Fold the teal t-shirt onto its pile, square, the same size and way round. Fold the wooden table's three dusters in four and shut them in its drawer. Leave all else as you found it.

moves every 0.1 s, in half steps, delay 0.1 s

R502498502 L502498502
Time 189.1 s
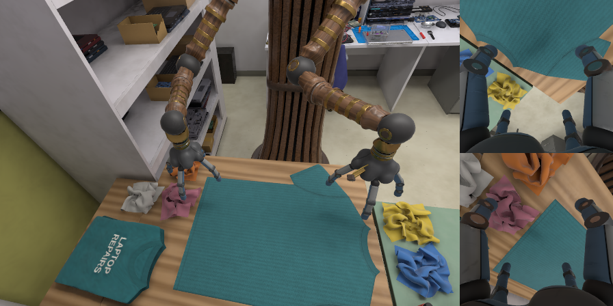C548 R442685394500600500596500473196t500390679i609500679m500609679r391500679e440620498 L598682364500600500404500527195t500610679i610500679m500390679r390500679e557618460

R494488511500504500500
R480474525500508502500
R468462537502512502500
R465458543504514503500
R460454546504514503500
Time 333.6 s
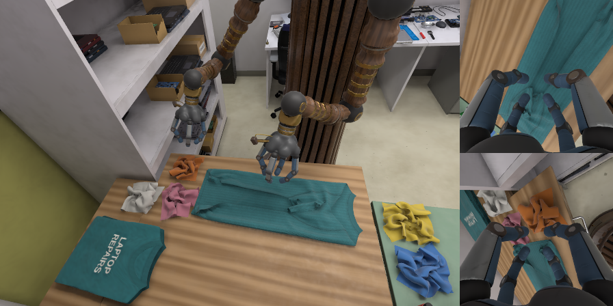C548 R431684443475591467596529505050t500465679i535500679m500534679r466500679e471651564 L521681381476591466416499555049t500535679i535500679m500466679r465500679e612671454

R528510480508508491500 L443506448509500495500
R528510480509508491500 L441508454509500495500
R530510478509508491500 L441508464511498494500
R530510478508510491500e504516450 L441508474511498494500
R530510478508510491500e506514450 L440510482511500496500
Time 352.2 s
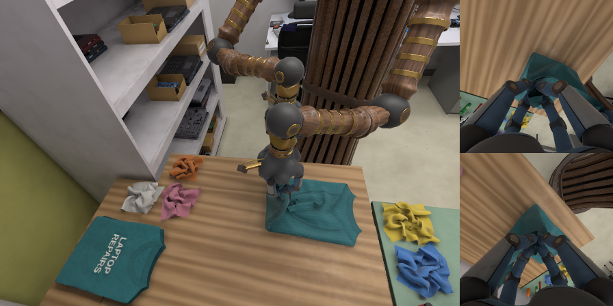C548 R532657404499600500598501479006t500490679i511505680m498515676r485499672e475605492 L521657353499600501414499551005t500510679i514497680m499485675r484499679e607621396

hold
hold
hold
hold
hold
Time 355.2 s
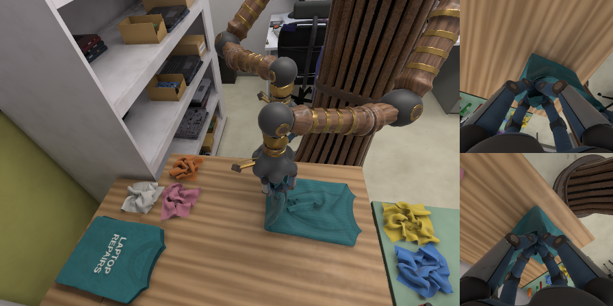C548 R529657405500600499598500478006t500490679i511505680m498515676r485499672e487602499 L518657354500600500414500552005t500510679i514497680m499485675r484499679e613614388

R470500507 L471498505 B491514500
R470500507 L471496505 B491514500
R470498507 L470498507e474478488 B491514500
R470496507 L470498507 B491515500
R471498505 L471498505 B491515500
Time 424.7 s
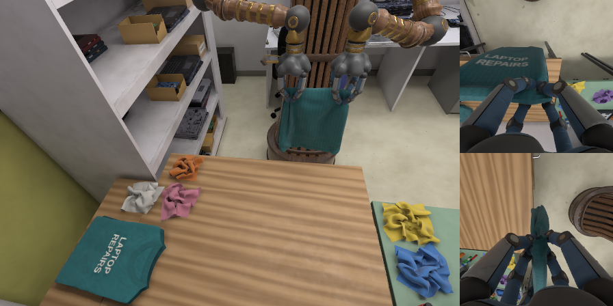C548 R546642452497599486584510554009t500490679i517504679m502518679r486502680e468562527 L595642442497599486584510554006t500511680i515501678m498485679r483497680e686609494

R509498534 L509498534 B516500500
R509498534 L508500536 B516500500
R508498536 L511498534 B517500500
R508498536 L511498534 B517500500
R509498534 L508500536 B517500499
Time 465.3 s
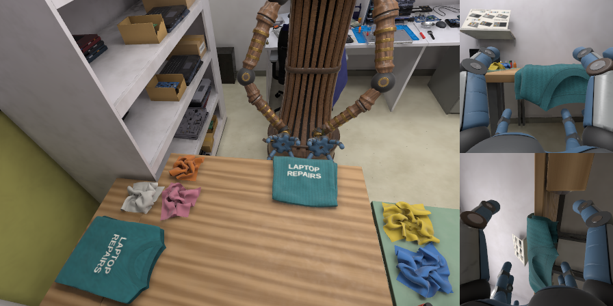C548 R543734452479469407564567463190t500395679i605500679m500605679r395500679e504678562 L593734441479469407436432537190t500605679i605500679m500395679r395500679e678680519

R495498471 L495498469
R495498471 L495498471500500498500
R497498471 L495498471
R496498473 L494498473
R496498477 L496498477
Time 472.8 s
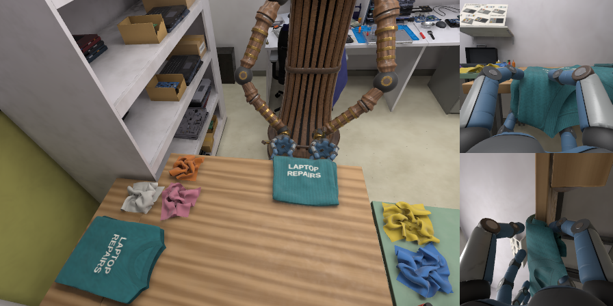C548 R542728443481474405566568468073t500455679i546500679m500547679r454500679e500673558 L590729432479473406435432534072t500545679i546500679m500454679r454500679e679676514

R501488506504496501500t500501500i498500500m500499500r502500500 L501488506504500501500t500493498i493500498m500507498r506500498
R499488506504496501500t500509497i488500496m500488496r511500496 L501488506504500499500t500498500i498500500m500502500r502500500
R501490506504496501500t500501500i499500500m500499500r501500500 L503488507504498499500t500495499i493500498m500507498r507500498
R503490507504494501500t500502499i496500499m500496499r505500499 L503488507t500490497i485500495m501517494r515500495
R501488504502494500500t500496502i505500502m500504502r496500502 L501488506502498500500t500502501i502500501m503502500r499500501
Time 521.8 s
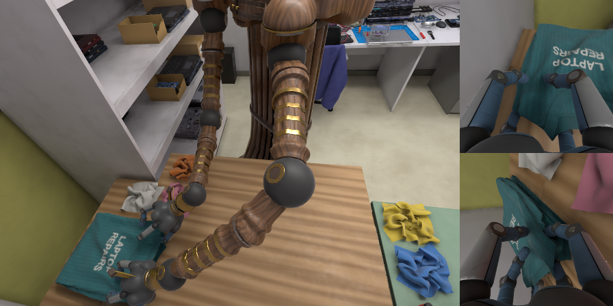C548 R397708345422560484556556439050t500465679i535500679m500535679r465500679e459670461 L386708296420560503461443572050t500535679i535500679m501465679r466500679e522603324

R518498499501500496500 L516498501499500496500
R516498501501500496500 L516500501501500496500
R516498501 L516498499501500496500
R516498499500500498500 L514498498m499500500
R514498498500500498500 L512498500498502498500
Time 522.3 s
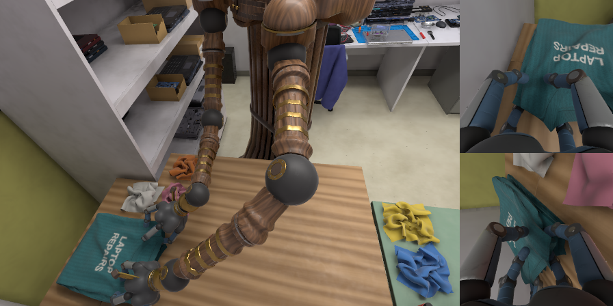C548 R401708344424563484558555440050t500465679i534500679m500535679r465500679e461670459 L391708295422563503458445572049t500535679i535500679m501465679r465501679e523599323

R510500500501500496500 L512500502
L508498501500500498500
R501498504 Lr500499501
hold
hold
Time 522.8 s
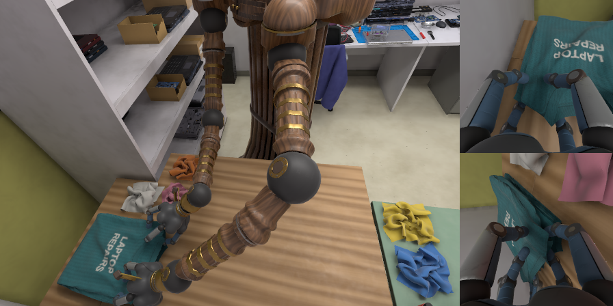C548 R404708343425565485559554440050t500465679i534500679m500534679r465500679e462669459 L393708295423564504458445573049t500535679i535500679m500465679r466501679e523598323

Lr499499500
hold
hold
hold
hold
Lr498499500
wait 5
Lr499499501
hold
hold
hold
R508500501
R514500498
R518502499500500498500
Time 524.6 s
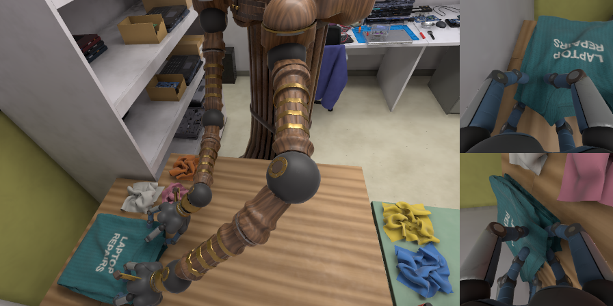C548 R405709343425565485559554440050t500465679i534500679m500534679r465500679e462669459 L393708295423564504458445573049t500535679i535500679m500465679r465500679e523598323

R520502499
R523502498501502496500
R523502498 Lr499500501
R523502498500500498500
R525504498500500498500
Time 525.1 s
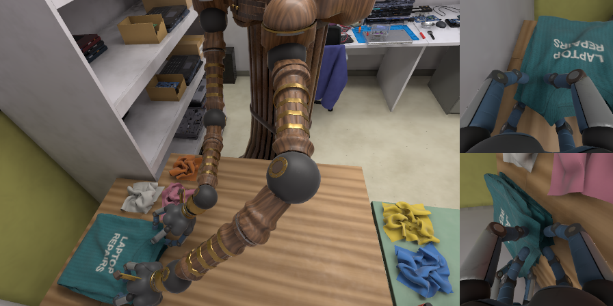C548 R410710342427566486560553440050t500465679i534500679m500534679r465500679e464667457 L393708295423564504458445573049t500535679i535500679m500465679r465500679e523598323

R525502496501500496500
R523502498 Lr498500500
R520502499500500498500
R520504499501500496500
R518502499
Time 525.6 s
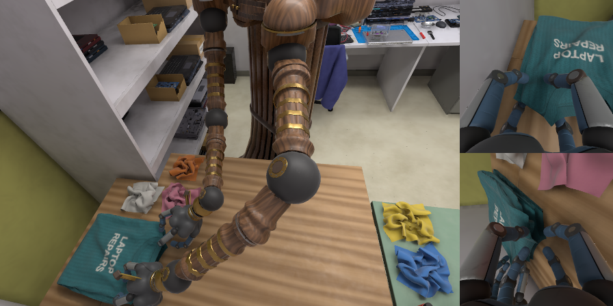C548 R417711340428568486561552440050t500465679i534500679m500534679r465500679e467666455 L393708295423564504458445573049t500535679i535500679m500465679r465500679e523598323

R516500501
hold
R504498503
hold
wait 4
L506500501
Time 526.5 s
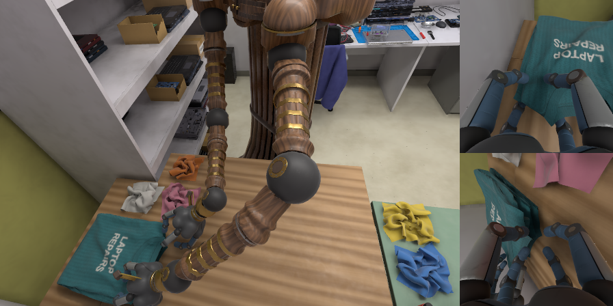C548 R419712339429569486562551440050t500465679i534500679m500534679r465500679e468665454 L393708295423564504458445573049t500535679i535500679m500465679r465500679e523598323

L514500500498500498500
L518502499
L520502499500500498500
L523502498501500496500
R500498502 L523502498499500496500r497497501
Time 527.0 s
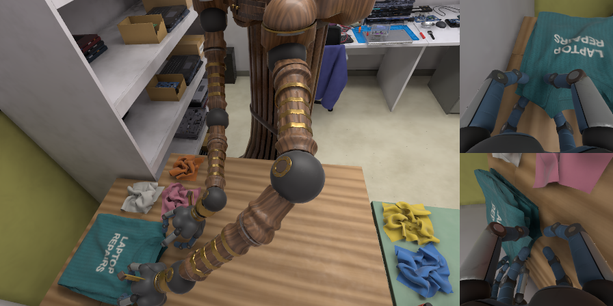C548 R419712340429569486562551440050t500465679i534500679m500534679r465500679e468665454 L397709294424565504457446572049t500535679i535500679m500465679r466502678e525597323

L525502498
L524504500498500498500r496496501
L527504498499500496500
L527504498r495495502
L522500500500500498500r496498502
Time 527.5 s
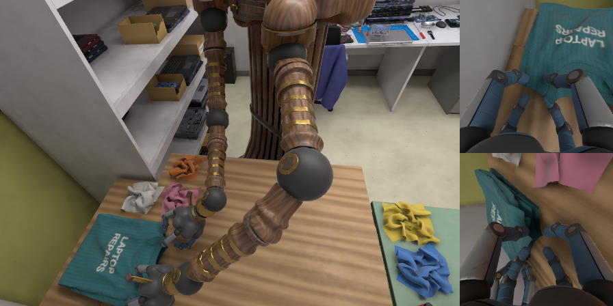C548 R419712339429569486562551440050t500465679i534500679m500534679r465500679e468665454 L404710292427568503455448573049t500535679i535500679m500465679r465499679e528594322

L522500500r500501500
L522498500498500498500r502502499
L520500499
L518498499500500498500r502501500
L516500501
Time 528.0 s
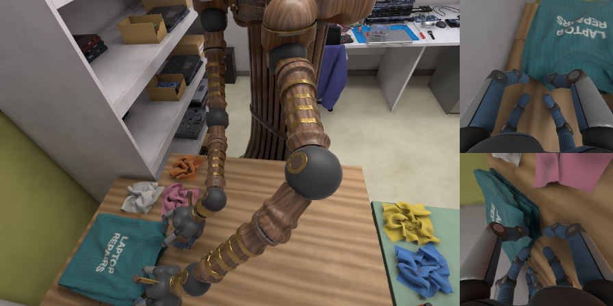C548 R419712339429569486562551440050t500465679i534500679m500534679r465500679e468665454 L410711292428569503454449573049t500535679i535500679m500465679r464499679e532593322

L508498501
hold
hold
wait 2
Le502518500
Le512522502
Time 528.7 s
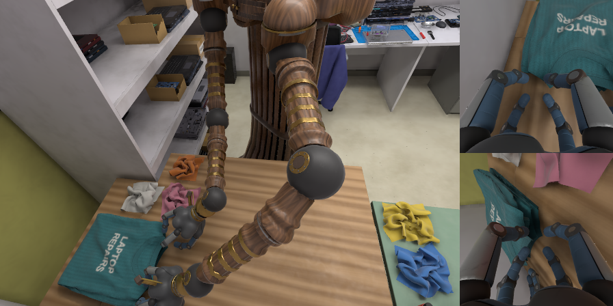C548 R419712339429569486562551440050t500465679i534500679m500534679r465500679e468665454 L411712291428569503454449573049t500535679i535500679m500465679r465500679e533593322

Le512524502
Le512526502
Le510530502
Le512532502
Le515528505
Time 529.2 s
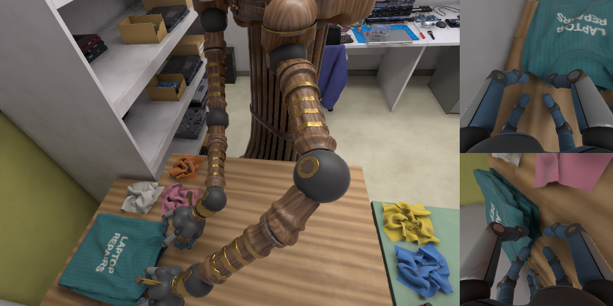C548 R419712339429569486562551440050t500465679i534500679m500534679r465500679e468665454 L411712291428569503454449573049t500535679i535500679m500465679r465500679e537597322

Le514532504
Le512536504
Le517538507
Le515538506
Le513540506
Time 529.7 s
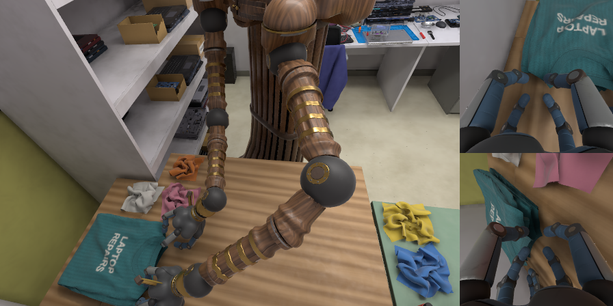C548 R419712339429569486562551440050t500465679i534500679m500534679r465500679e468665454 L411712291428569503454449573049t500535679i535500679m500465679r465500679e542604323

Le515544508
Le516548511
Le516552513
Le516556515
Le514558516
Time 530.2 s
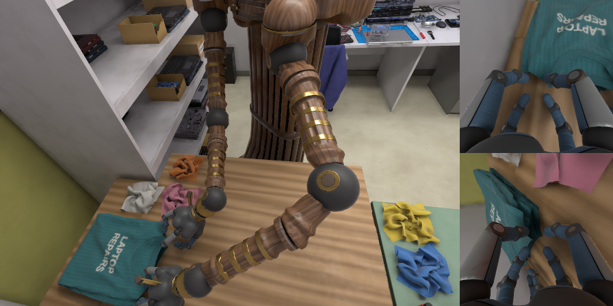C548 R419712339429569486562551440050t500465679i534500679m500534679r465500679e468665454 L411712291428569503454449573049t500535679i535500679m500465679r465500679e547613325

Le513564520
R504488503500500498500 L504486501t500505500i505500500m500495500r495500500e517550519
R510470500 L511464496498500498500e515514506
R514456498501500496500 L515444494499500496500e515480496
R516450499501500496500 L515432494501500496500
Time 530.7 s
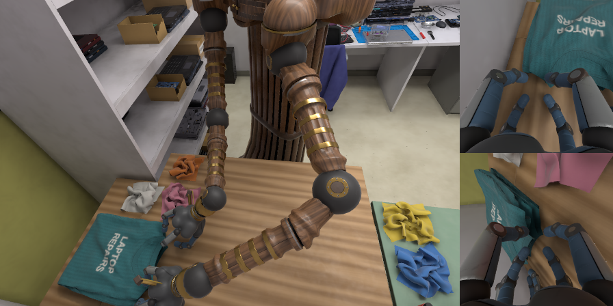C548 R420709339430570486562551440050t500465679i534500679m500534679r465500679e468665454 L412708290429570503454450573056t500538679i538500679m500462679r462500679e553623328

R517448497501498496500 L511430498501502494500
R519448497501498494500 L504428503499506492500
R520448501502496490500 L498422510499508492500
R523448508504494488500 L497420516499508492500
R526446516504492488500 L498420522497510491500
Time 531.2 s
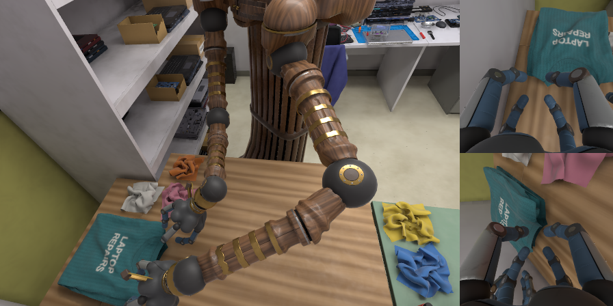C548 R425696338434574485567547442050t500465679i534500679m500534679r465500679e469662452 L414689290433574505453453574059t500539679i540500679m500461679r460500679e555608325

R529446523504492488500 L499418528499512492500
R532450529504492488500 L496418536499512492500
R535454536504492488500 L493422541500510490500
R535458544504494488500 L490424549500510490500
R535460548504494488500e515508506 L489428553499510492500
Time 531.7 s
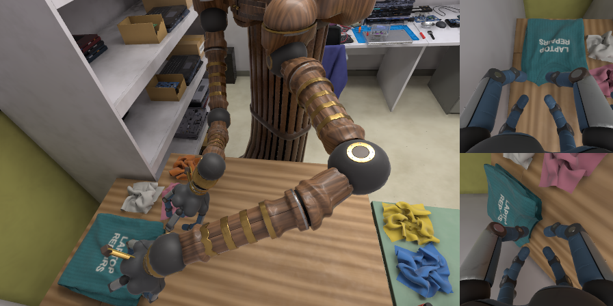C548 R434682344445581483576541450050t500465679i534500679m500534679r465500679e470664453 L414668298440580510456458579059t500539679i540500679m500461679r460500679e553591323

R535462548506494489500 L487434555499510492500
R534468550506494491500 L487438557499510494500
R531474548503494492500e521510509 L485444556499508494500
R529476545503496492500e551506510 L483450554499506494500
R521484536503498494500e558500505 L487464542501506496500
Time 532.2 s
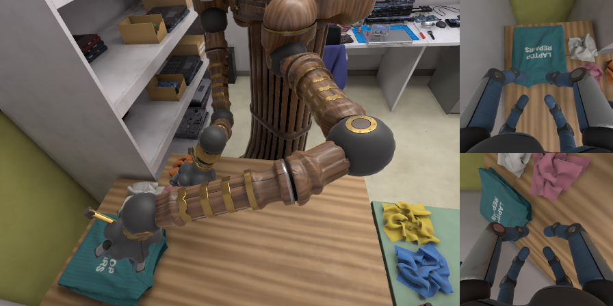C548 R444673356454587481583534456050t500465679i534500679m500534679r465500679e474669457 L411651312447584513460462584059t500539679i540500679m500461679r460500679e549575324

R511494518e533496499 L495484519
R503500505502500500500
hold
hold
hold
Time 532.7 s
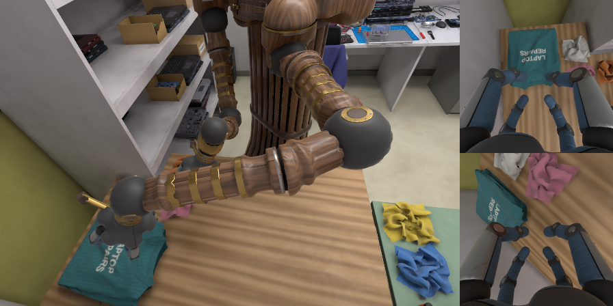C548 R447671360457588482585533458050t500465679i534500679m500534679r465500679e482669459 L409646317449585515462462584059t500539679i540500679m500461679r460500679e547572324

L501496506
L501496506
hold
hold
hold
B495502502
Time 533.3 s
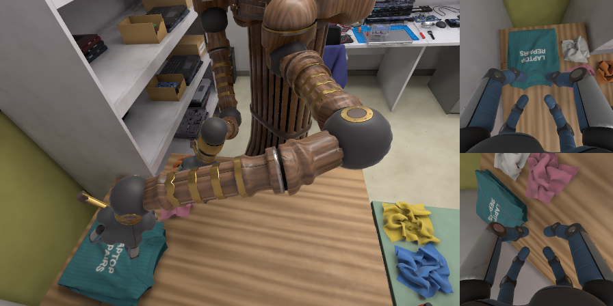C548 R447671361457588482585533458050t500465679i534500679m500534679r465500679e482669459 L409646318449585515462462584059t500539679i540500679m500461679r460500679e547572324

B485505505
B474509508
B464513511
B455516515
B448517517
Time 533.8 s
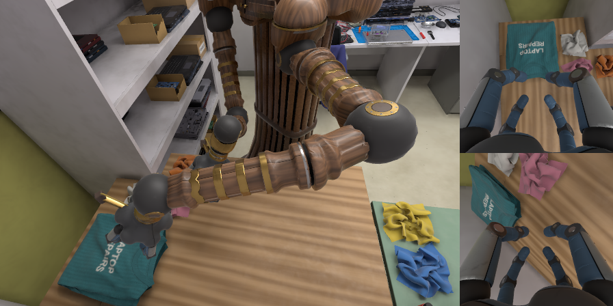C548 R460671361458589481586532460050t500465679i534500679m500534679r465500679e493669460 L423646318449585514460463584059t500539679i540500679m500461679r460500679e563572327

B444519518
L497498506 B441520519
B439520520
B439520520
B442519520
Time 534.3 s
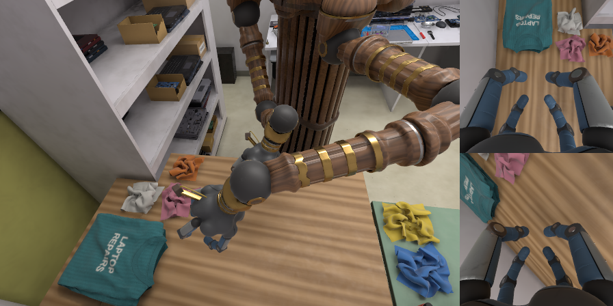C548 R503671366459588478588533466050t500465679i534500679m500534679r465500679e528669467 L469646319448585510454462580059t500539679i540500679m500461679r460500679e606572339

B447518518
B453516516
B460514513
B469511511
B479507507
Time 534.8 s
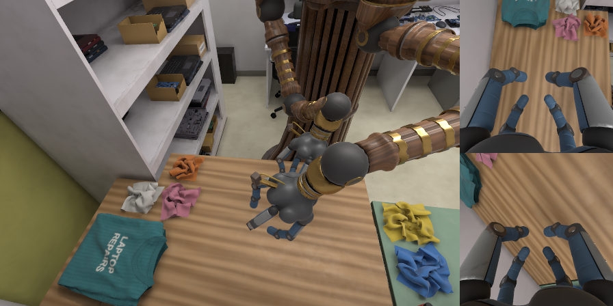C548 R540671372460588475590533472050t500465679i534500679m500534679r465500679e559669474 L510646324447585506449462577059t500539679i540500679m500461679r460500679e645572352

B489503504
hold
hold
hold
hold
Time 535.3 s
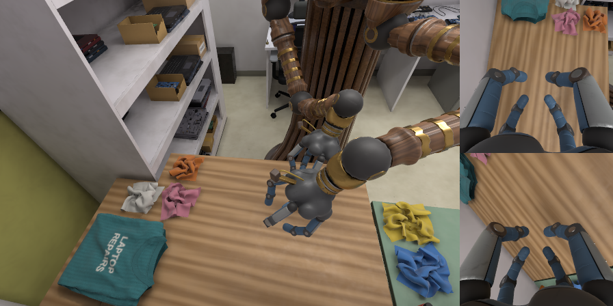C548 R547671374461588475591533473050t500465679i534500679m500534679r465500679e565669476 L518647325447585506448462577059t500539679i540500679m500461679r460500679e652572355

hold
hold
hold
hold
hold
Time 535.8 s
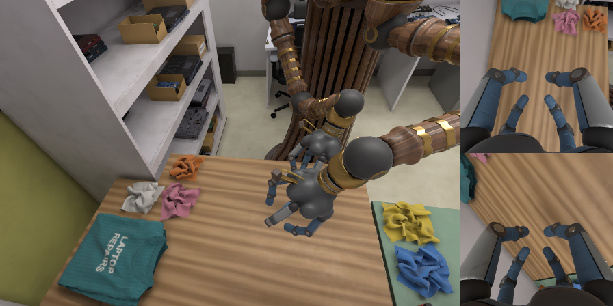C548 R548671374461588475591533473050t500465679i534500679m500534679r465500679e565669476 L519646325447585506448462577059t500539679i540500679m500461679r460500679e653572355

hold
hold
R501498504e500494500 L501498504e498504498
Re500490502 Le496500497
Re497484506 Le497498495
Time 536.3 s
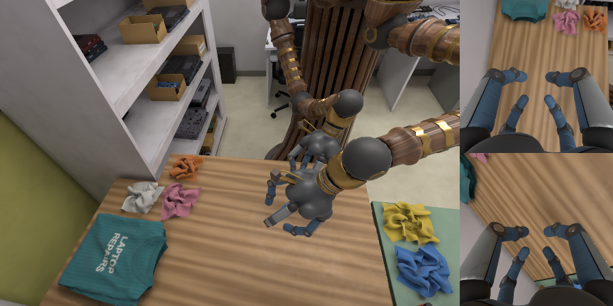C548 R548671374461588475591533473050t500465679i534500679m500534679r465500679e565669477 L518646325447585506448462577059t500539679i540500679m500461679r460500679e653572355

R500500502e497482508 Le497496495
Re496480510 Le495492495
R501502504e496478512 Le495490495
Re498474512 Le495490495
Re498472512 Le495490495
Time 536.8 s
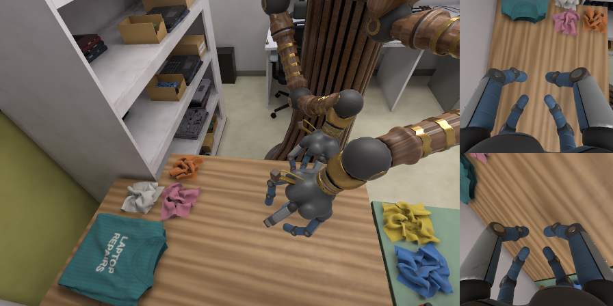C548 R548671374461588475591533473050t500465679i534500679m500534679r465500679e564664480 L518646325447585506448462577059t500539679i540500679m500461679r460500679e653568354

Re496470512 Le495488495
Re496470512 Le494486497
Re496470510 Le494488497
R499498504e496470510 Le494490497
Re496468510 Le494488497
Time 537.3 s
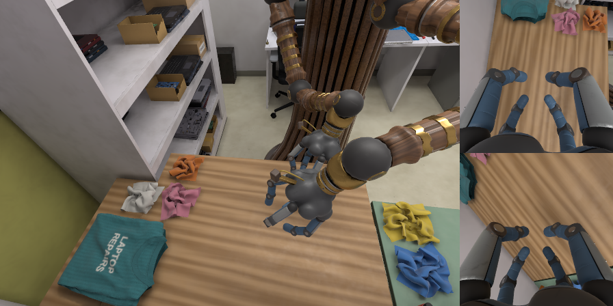C548 R548671374461588475591533473050t500465679i534500679m500534679r465500679e564657484 L518646325447585506448462577059t500539679i540500679m500461679r460500679e652563354

Re497468508 Le494490497
Re497474506 Le494492497
Re497478504 Le494494499
R500496502e498482502 Le496498499
Re498486498 L499496504
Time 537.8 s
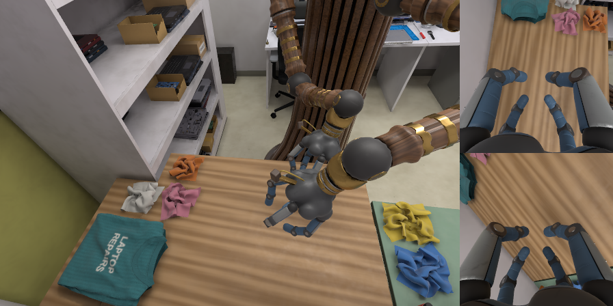C548 R548672374461588475591533473050t500465679i534500679m500534679r465500679e563650487 L518646325447585506448462577059t500539679i540500679m500461679r460500679e651559353

hold
hold
hold
R483498518496502499500t500495500i505500500m500505500r495500500
R463502530492504499500
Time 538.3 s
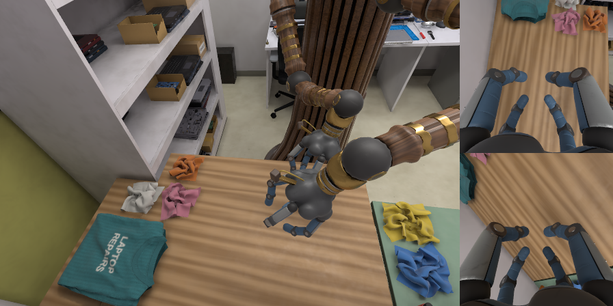C548 R548671374461588475591533473050t500465679i534500679m500535679r465500679e562649487 L518646325447585506448462577059t500539679i540500679m500461679r460500679e651558353

R453506539492506499500
R451506541492508499500i502500500m500502500 L499496504
R449508540490508498500
R449510542490508498500
R448510546490508498500
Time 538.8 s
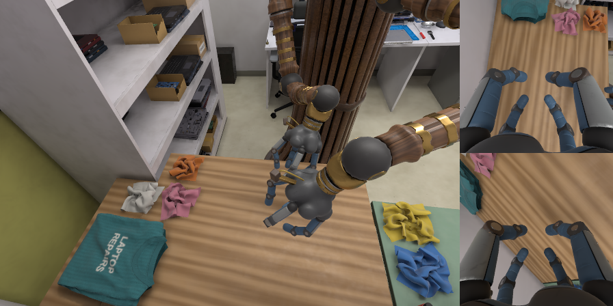C548 R534673384460587469589528465060t500460679i539500679m500539679r460500679e556657498 L518646325447585506448462577059t500539679i540500679m500461679r460500679e651558353

R445512550490508498500
R443514554488510496500
R444514556488510496500
R444516558488508498500
R444518558488510498500
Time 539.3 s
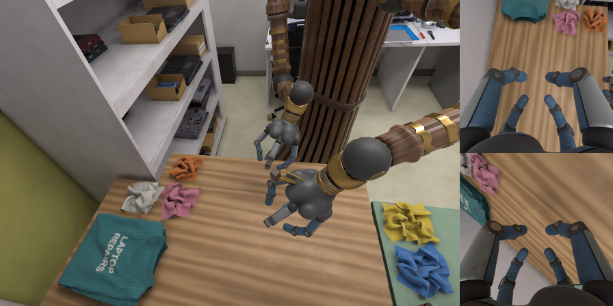C548 R519677398460584463587521455060t500460679i539500679m500539679r460500679e549665515 L518646325447585506448462577059t500539679i540500679m500461679r460500679e651558353

R443520562488510498500
R443520564488510498500
R445522564486510498500
R447522564486510498500
R447524566486510498500
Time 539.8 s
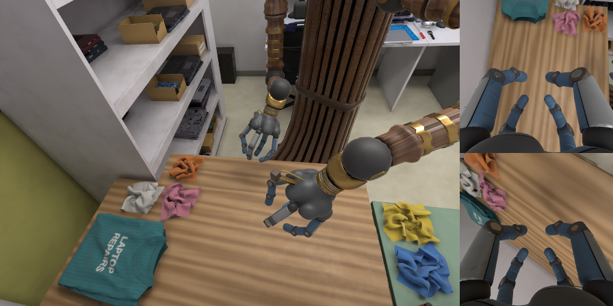C548 R504683415458580457582513445060t500460679i539500679m500539679r460500679e542670537 L518646325447585506448462577059t500539679i540500679m500461679r460500679e651558353

R449524567486510496500
R452526569486512496500e478496588
R454526570485514494500
R454526572483514491500
R455528578482514487500
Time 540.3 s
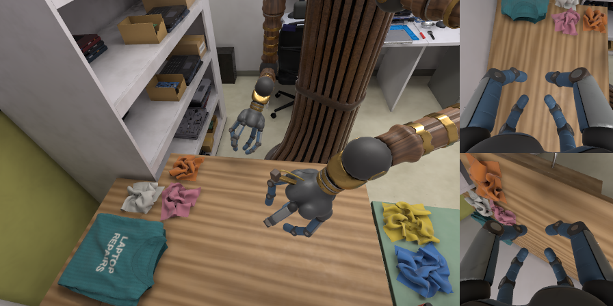C548 R490690433457576451576501435060t500460679i539500679m500539679r460500679e537670563 L518646325447585506448462577059t500539679i540500679m500461679r460500679e651558353

R461528581482514487500
R463530581482514487500
R465532579482514487500e501470593
R467534578482514487500e504468588
R470534576482514487500e512466579
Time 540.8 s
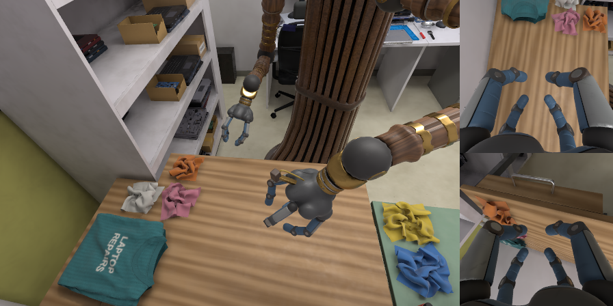C548 R480699454459572444565480427060t500460679i539500679m500540679r460500679e537664591 L518646325447585506448462577059t500539679i540500679m500461679r460500679e651559353

R470536572484514487500e517466570
R471538568484514487500e519468560
R473538565484514487500e518470552
R477538557485512490500
R478540551487510490500
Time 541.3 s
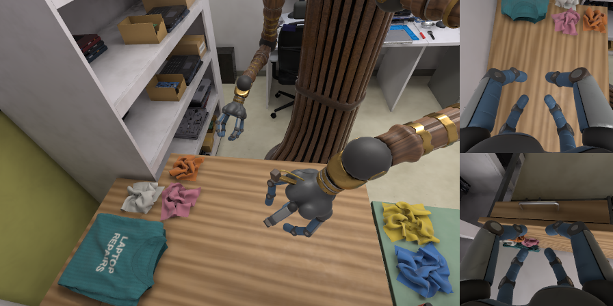C548 R472709473460568439551460423060t500460679i539500679m500540679r460500679e541654610 L518646325447585506448462577059t500539679i540500679m500461679r460500679e651559353

R476544547489508490500
R477546543491506492500
R482548538493504493500
R484548534493504493500
R487544530493504495500
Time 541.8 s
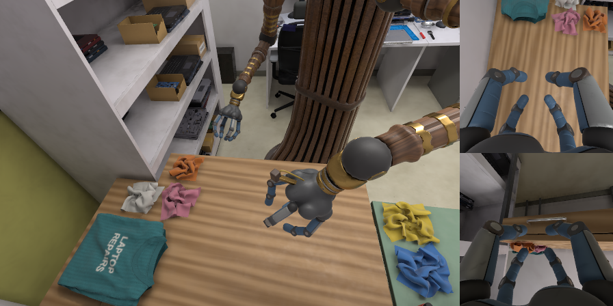C548 R466722484461565435542450424060t500460679i539500679m500540679r460500679e542649618 L518646325447585506448462577059t500539679i540500679m500461679r460500679e651559353

R488540526495504495500
R493524517496502497500
hold
R500500502
hold
hold
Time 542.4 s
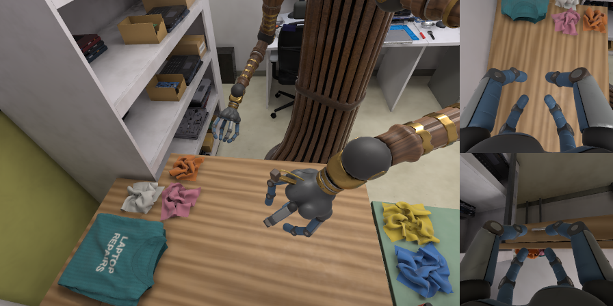C548 R464729488462564433539446426060t500460679i539500679m500540679r460500679e540647620 L518646325447585506448462577059t500539679i540500679m500461679r460500679e651559353

hold
R502500500
hold
R502500500
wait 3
R501506494498498500500
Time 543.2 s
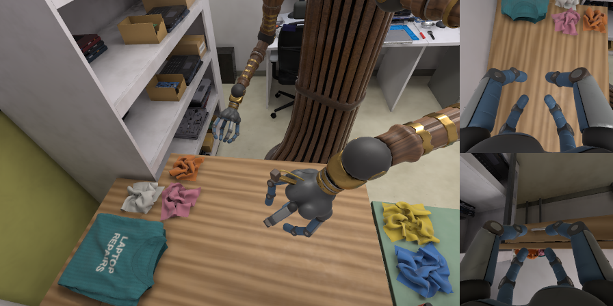C548 R464729488462564433539446426060t500460679i539500679m500539679r460500679e540648619 L518646325447585506448462577059t500539679i540500679m500461679r460500679e651559353

R501514484496496501500
R500518478495494503500
R500520476493494503500
R501520472493492503500
R501522472493492503500
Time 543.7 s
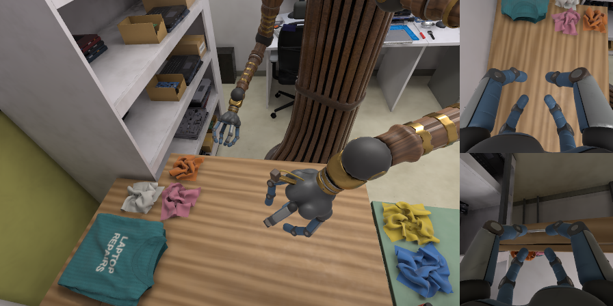C548 R464733482463561430543444429060t500460679i539500679m500540679r460500679e536650617 L518646325447585506448462577059t500539679i540500679m500461679r460500679e651559353

R502522472493494503500
R502520476493494503500
R502518478494494501500
R501514482496494501500
R500508490
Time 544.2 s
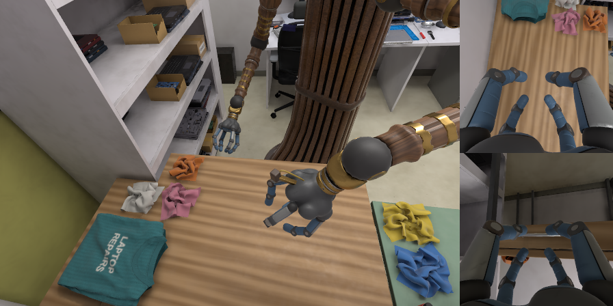C548 R464739474467556424549441436060t500460679i539500679m500540679r460500679e527652612 L518646325447585506448462577059t500539679i540500679m500461679r460500679e651559353

hold
hold
hold
hold
Rt500503500i497500500m500497500r502500500
R499500496t500508500i491500500m500492500r508500500
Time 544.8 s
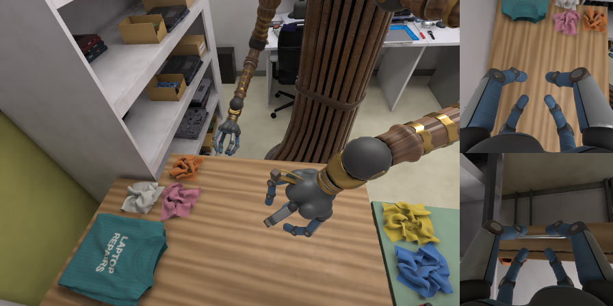C548 R464740473468555423550441437060t500460679i539500679m500539679r460500679e526652611 L518646325447585506448462577059t500539679i540500679m500461679r460500679e651559353

R499498492498498500500t500503500i498500500m500499500r502500500
R499498492t500507497i490500496m500490496r510500496
R497500491500498500500t500503500i496500500m500496500r503500500
R497500491500496500500t500503501r503500501
R497498491t500502502i499500502m500499502
